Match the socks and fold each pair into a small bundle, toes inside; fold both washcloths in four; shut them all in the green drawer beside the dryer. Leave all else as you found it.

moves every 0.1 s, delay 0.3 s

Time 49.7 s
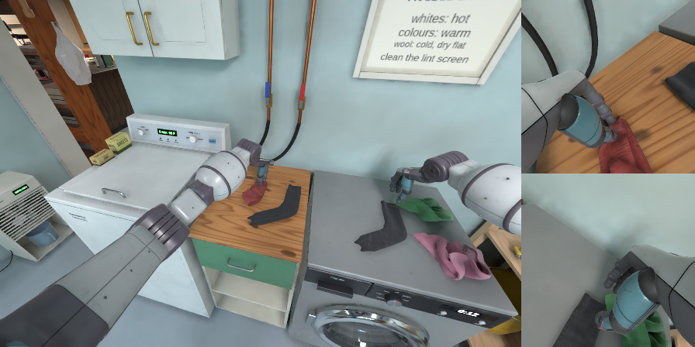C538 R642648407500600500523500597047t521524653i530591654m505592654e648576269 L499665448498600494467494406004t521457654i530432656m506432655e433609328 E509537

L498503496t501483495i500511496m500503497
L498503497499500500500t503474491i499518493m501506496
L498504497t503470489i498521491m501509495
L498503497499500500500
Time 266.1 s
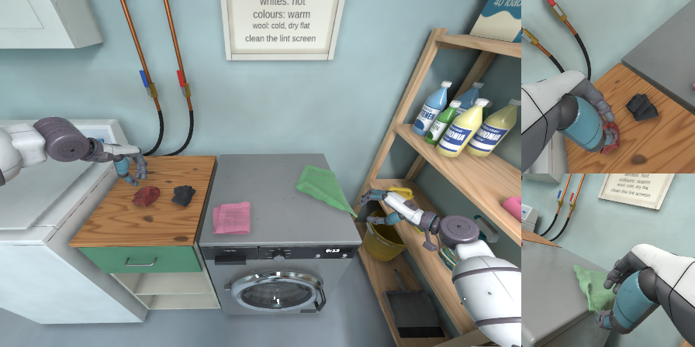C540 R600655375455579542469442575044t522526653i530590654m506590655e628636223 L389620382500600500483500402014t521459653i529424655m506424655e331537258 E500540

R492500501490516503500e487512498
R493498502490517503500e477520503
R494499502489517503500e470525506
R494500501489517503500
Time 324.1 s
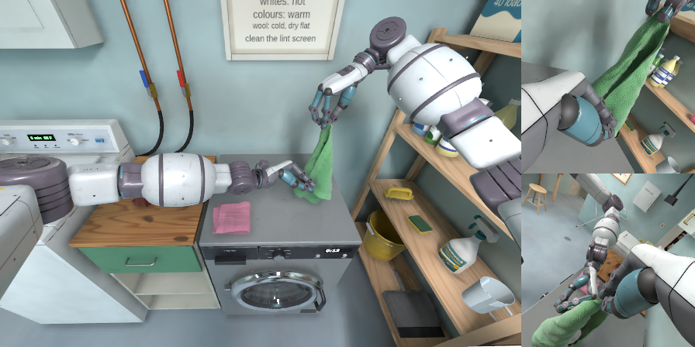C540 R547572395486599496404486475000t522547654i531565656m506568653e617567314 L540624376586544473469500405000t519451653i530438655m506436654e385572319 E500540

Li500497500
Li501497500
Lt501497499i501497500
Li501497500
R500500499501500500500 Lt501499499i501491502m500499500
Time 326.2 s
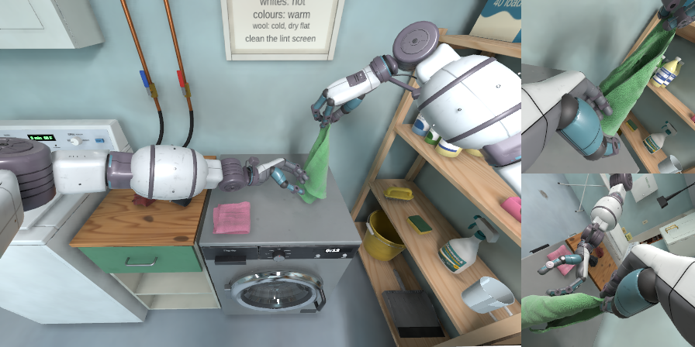C540 R547571394484589543402491480000t521548654i530566656m506568653e634575297 L532624378585545472469500405045t521475653i530410655m506409654e382562319 E500540

R500501497513503502500t502517494 L493500502
R500500499513503502500 L493499502501500501500
R500500498513503502500 L493499501
R500500498513503502500t502517495 L492499501
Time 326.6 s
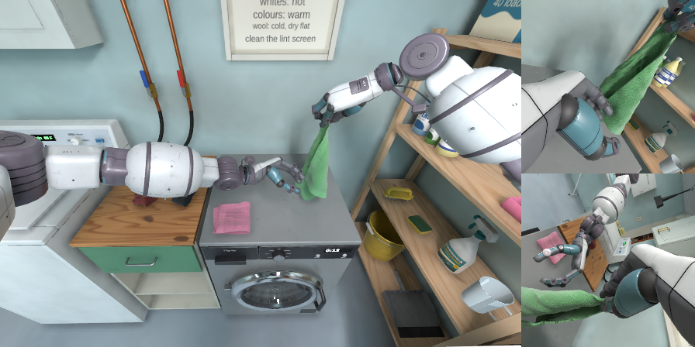C540 R547571394484579559402492483000t521548654i530566656m506568653e640577290 L529623378585545472469500405044t521475653i530410655m506409655e381558319 E500540

R499500498513503501500 L492499502
R500501498513503501500 L493499502
R500501499513503502500 L493499502
R500501499513503502500 L493499501
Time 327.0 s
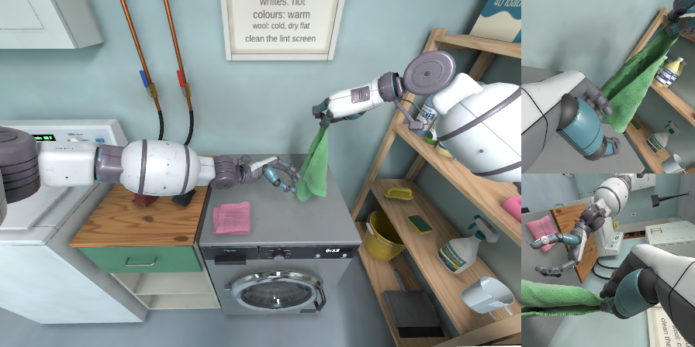C541 R547570394485567573401493486000t521548654i530566656m506568653e644581282 L526623379584546473469500405044t521475653i530410655m506409654e379556319 E500540

R500501498512503502500 L493499501500500501500
R499501498510502501500 L494499501
R499500499508502501500 L496499501
R500500500505501501500 L497500501
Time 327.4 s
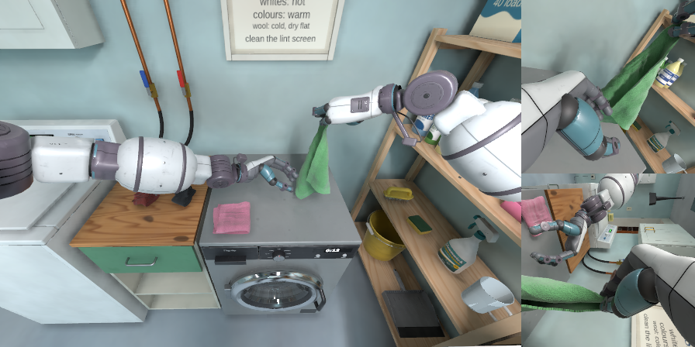C540 R547569394487553584401493489000t520548654i530566656m506568653e647584276 L523623380584546473469500405044t521475653i530410655m506409655e379552318 E500540

hold
R500500500501500500500
hold
hold
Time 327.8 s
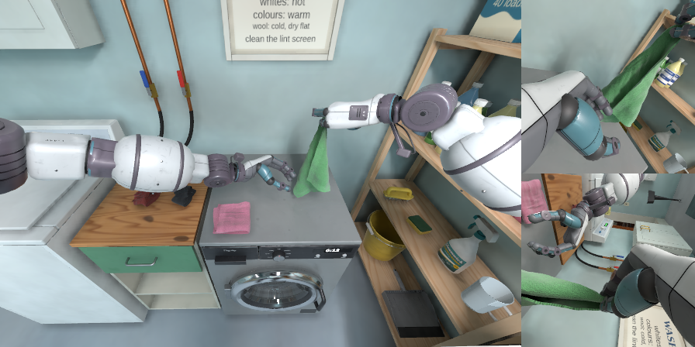C540 R547569394489543590401493491000t520548654i530566656m506568653e649586272 L521622380584547473469500405044t521475653i530410655m506409654e378550318 E500540

hold
hold
hold
hold
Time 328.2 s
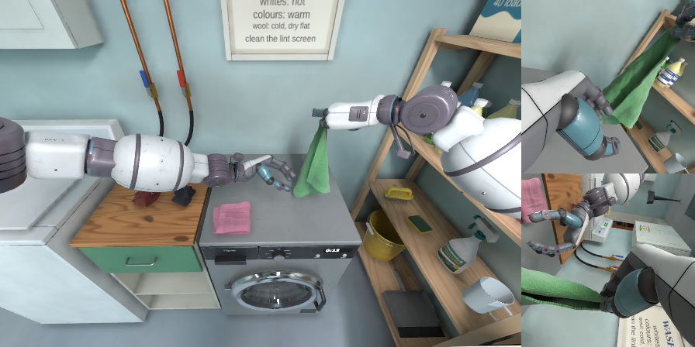C540 R547569394489542590401493491000t520548654i530566656m506568653e649586271 L521622380584547473469500405044t521475653i530410655m506409655e378550318 E500540

hold
hold
hold
hold
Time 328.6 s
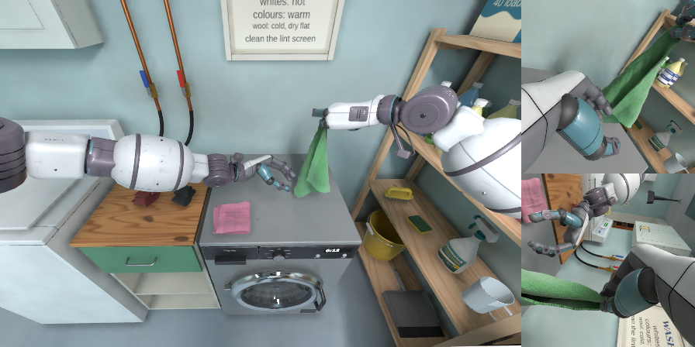C540 R547569394489542590401493491000t520548654i530566656m506568653e649586271 L521622380584547473469500405044t521475653i530410655m506409655e378550318 E500540

hold
L501499499500499499500t500504500i500496500m500496500
L501498498500497499500t500507500i500492500m500493500
L501498497499496498500t500510500i500490500m500490500
L500496497499495497500t500511500i500489500m500489500
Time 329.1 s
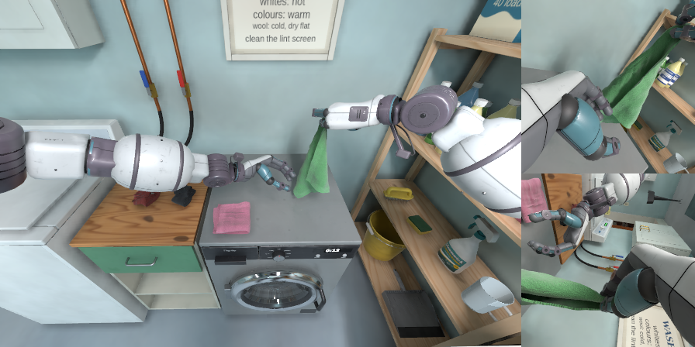C540 R547569394489542590401493491000t520548654i530566656m506568653e649586271 L521622380584547473469500405045t521475653i530410655m506409655e378550318 E500540

L503495496500494496500t500512500i500489500m500489500
L502496497500492496500t500512500i500489500m500489500
L502496497499492496500t500510500i500491500m500491500
L502495499499492496500
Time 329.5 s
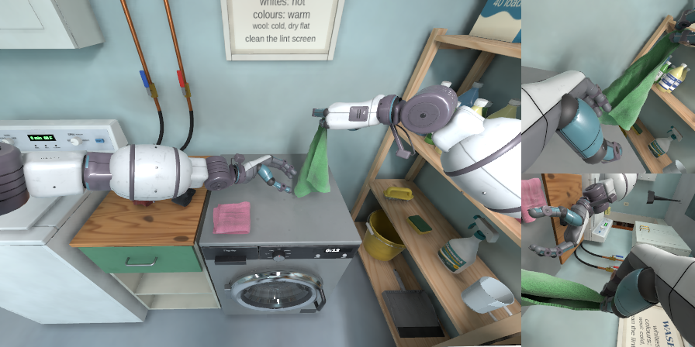C540 R547569394489542590401493491000t520548654i530566656m506568653e649586271 L522621379587544477474500403067t521486653i530398655m505398655e374560314 E500540

L505496498500492495500
L505498499500492495500
L505498499499493496500
L506496500499493496500
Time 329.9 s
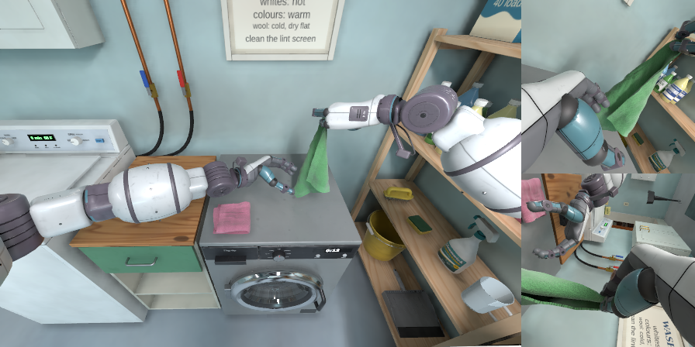C540 R547569394489542590401493491000t520548654i530566656m506568653e649586271 L523619379591540486485500401089t521497653i530388655m505388655e371584305 E500540

L507497500500494496500
L509498500500495497500
L510496501501495497500
L511498502500495497500
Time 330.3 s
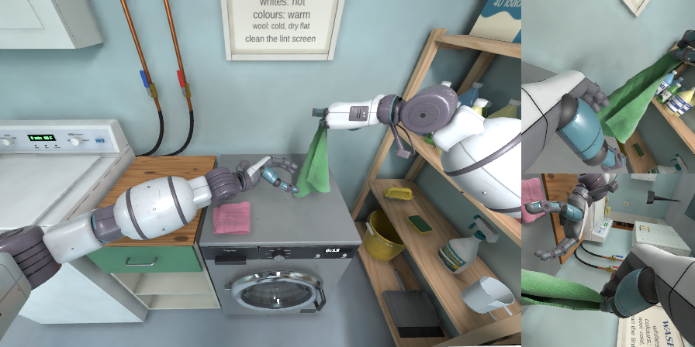C540 R547569394489542590401493491000t520548654i530566656m506568653e649586271 L525617379593535495495500400089t521497653i530387655m505387655e373601298 E500540

L513499502500495497500
L513497504500495497500e519522497
L513498503500496497500
L512499503500496498500
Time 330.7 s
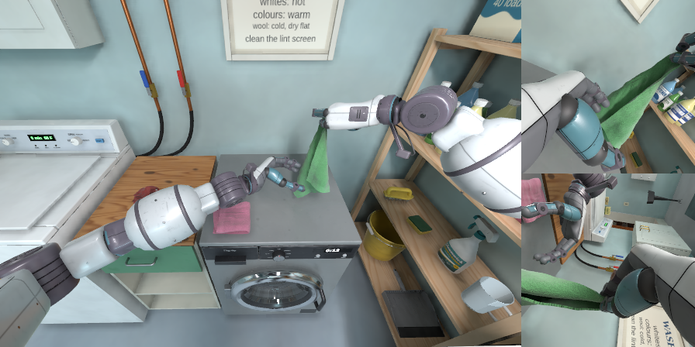C540 R547569394489542590401493491000t520548654i530566656m506568653e649586271 L529616380595532501501500400090t521497653i530387655m505387655e379612294 E500540

L509499503500497498500
L507500502500497499500
hold
L502499500
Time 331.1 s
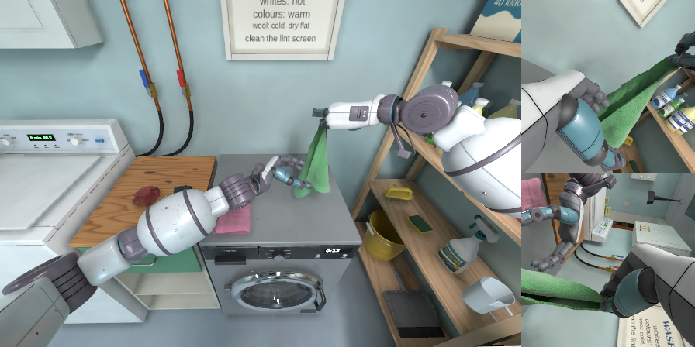C541 R547569394489542590401493491000t520548654i530566656m506568653e649586271 L534615381596529507507500400090t521497653i530387655m505387655e386620293 E500540

hold
hold
hold
hold
L502500500
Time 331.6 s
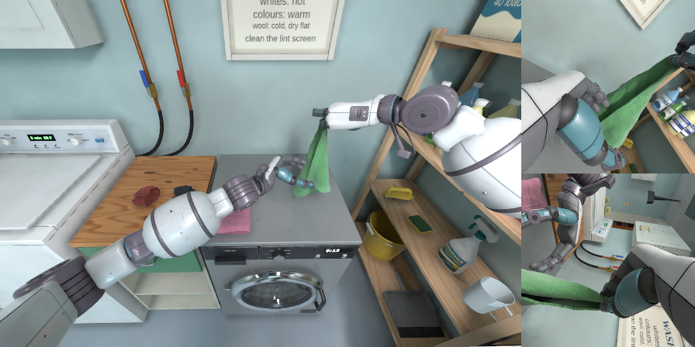C540 R547569394489542590401493491000t520548654i530566656m506568653e649586271 L535615382596528508509500400090t521497653i530387655m505387655e389623292 E500540

L505500500
L508500501
L510500501
L511500501
L512500501
L512501501
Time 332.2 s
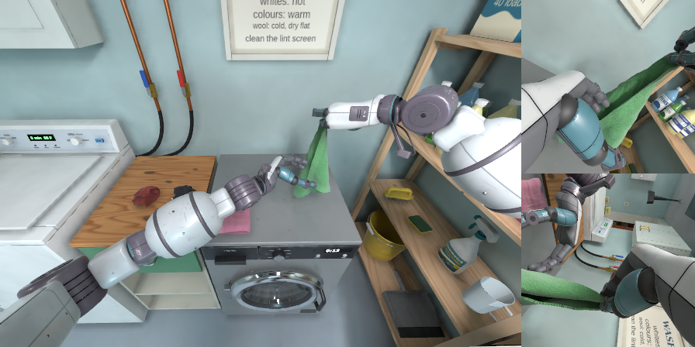C540 R547569394489542590401493491000t520548654i530566656m506568653e649586271 L537615382596528508509500400090t521497653i530387655m505387655e391624293 E500540

L511501500
L511501499
L511501499e509503502
L509502500e507502502
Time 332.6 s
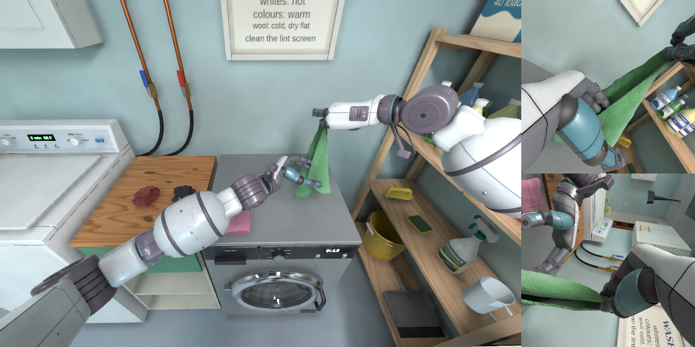C540 R547569394489542590401493491000t520548654i530566656m506568653e649586271 L542615382596528508509500400090t521497653i530387655m505387655e395625294 E500540

L507501500e506502501
R500500500 L504501499e503502500
Le501501500
hold
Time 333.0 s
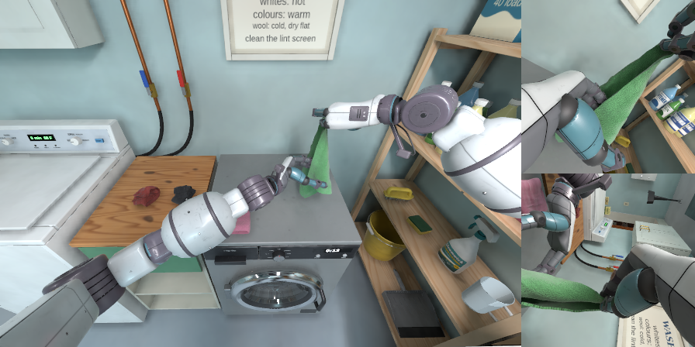C540 R547569394489542590401493491000t520548654i530566656m506568653e649586271 L546615382596528508509500400090t521497653i530387655m505387655e399626295 E500540

hold
hold
hold
hold
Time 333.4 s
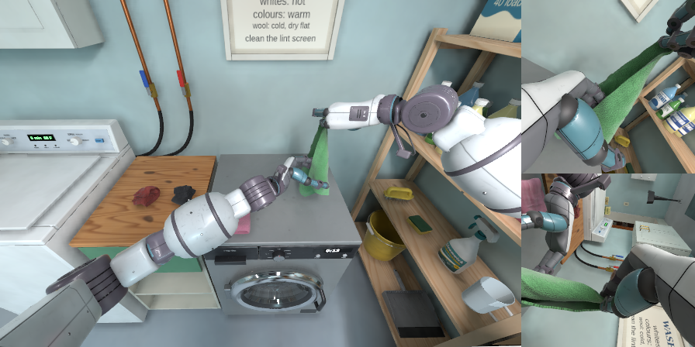C540 R547569394489542590401493491000t520548654i530566656m506568653e649586271 L547616382596528508509500400090t521497653i530387655m505387655e400627295 E500540

hold
hold
hold
hold
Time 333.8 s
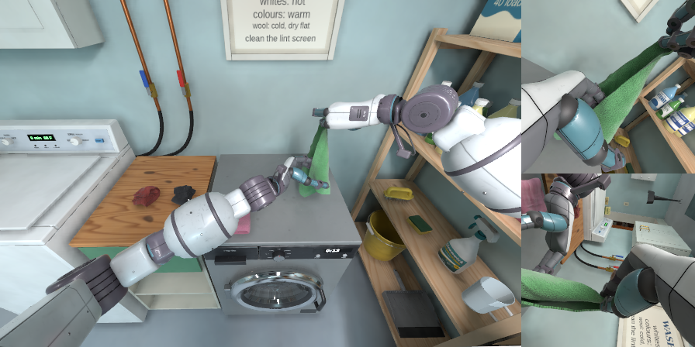C540 R547569394489542590401493491000t520548654i530566656m506568653e649586271 L547615382596528508509500400090t521497653i530387655m505387655e400627295 E500540

hold
hold
hold
hold
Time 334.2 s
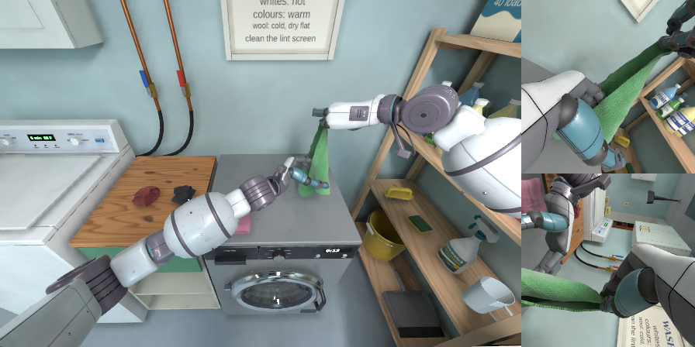C540 R547569394489542590401493491000t520548654i530566656m506568653e649586271 L547615382596528508509500400090t521497653i530387655m505387655e400627295 E500540

hold
hold
hold
L500501501t500496500i500502500m500503500
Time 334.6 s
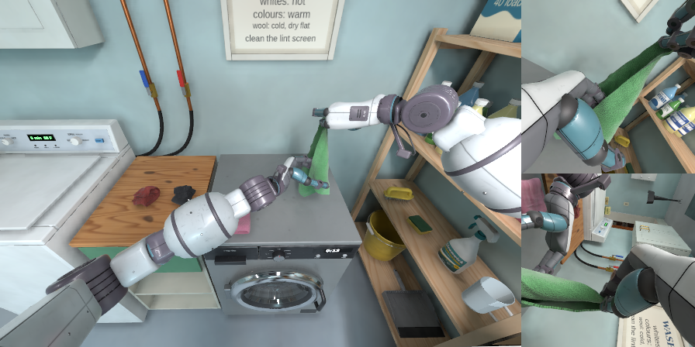C540 R547569394489542590401493491000t520548654i530566656m506568653e649586271 L547615382596528508509500400090t521497653i530387655m505387655e400627295 E500540

L499501502500501500500t500492500i500505500m500506500
L499502502500502500500t500489500i500509500m500509500
L498503503500502500500t500489500i500510500m500511500
L498505503500503500500t500489500i500511500m500511500
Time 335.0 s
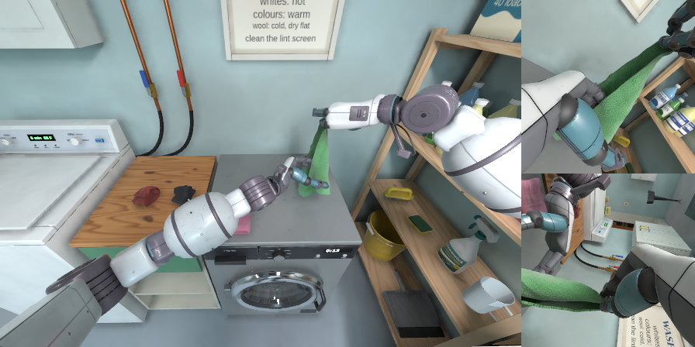C540 R547569394489542590401493491000t520548654i530566656m506568653e649586271 L547616382596528508509500400087t521496653i530388655m505388655e400627295 E500540

L498506503500504501500t500489500i500511500m500511500
L498506503500504501500t500491500i500511500m500511500
L498507502500504501500t500491500i500511500m500512500
L498507502500505501500t500491500i500511500m500511500
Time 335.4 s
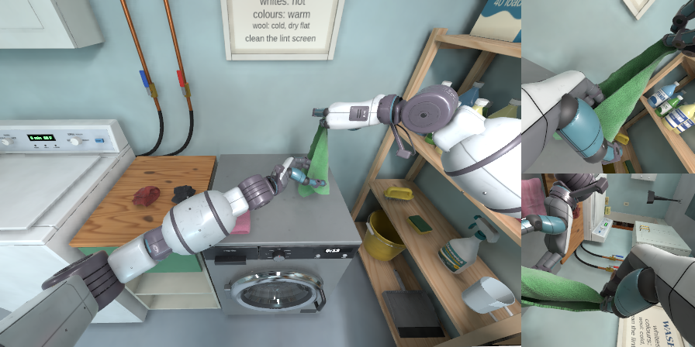C540 R547569394489542590401493491000t520548654i530566656m506568653e649586271 L546617383596528505505500400061t521483653i530401655m505401655e398625296 E500540

L498507502500505502500t500491500i500506500m500505500
L498505502500506502500t500498500i500505500m500504500
L498506502500506501500t500497500
L498505502500506501500t500499500i500503500
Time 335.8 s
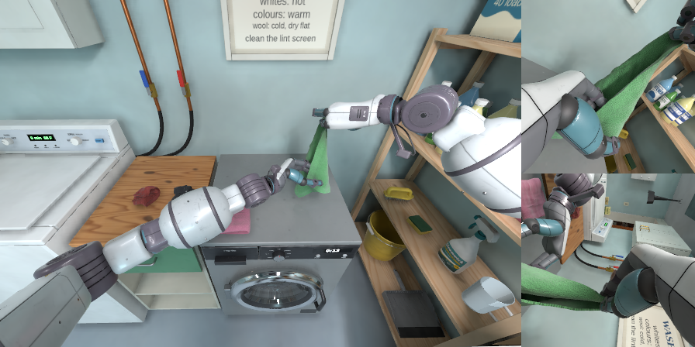C540 R547569394489542590401493491000t520548654i530566656m506568653e649586271 L546620383596529499499500400036t521472653i530414655m506415655e395619299 E500540

L499505502500505501500t500493499i500506499m500503499
L499502503500505502500t500498500i500501500m501500500
L499501502500505502500i500499500
L499500503500505501500m500499500
